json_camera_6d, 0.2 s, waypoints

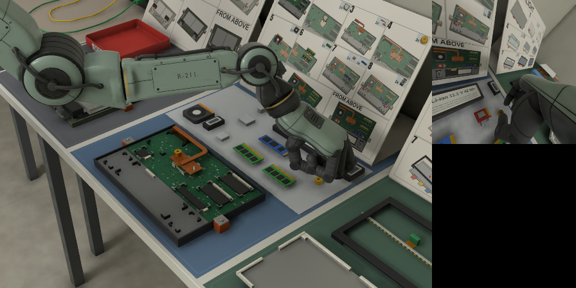R 196 61 1230, 3 81 58, 92 21 -33, 10, tips 22 36 129, 23 78 131, 8 52 90, -13 48 80. Base. Camera 790, -3 -81 -58
{"arm": {"position": [0.196, 0.061, 1.230], "rotation": [0.388, -0.546, 0.742, 0.921, 0.207, -0.329], "gripper": 0.010, "thumb": [0.022, 0.036, 0.129], "index": [0.023, 0.078, 0.131], "middle": [0.008, 0.052, 0.090], "ring": [-0.013, 0.048, 0.080]}, "base": [0.000, 0.000, 0.000]}

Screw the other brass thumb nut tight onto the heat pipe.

{"arm": {"position": [0.196, 0.072, 1.237], "rotation": [0.388, -0.538, 0.748, 0.921, 0.209, -0.327], "gripper": 0.010, "thumb": [0.022, 0.035, 0.129], "index": [0.023, 0.078, 0.131], "middle": [0.008, 0.052, 0.090], "ring": [-0.013, 0.049, 0.079]}, "base": [0.000, 0.000, 0.000]}
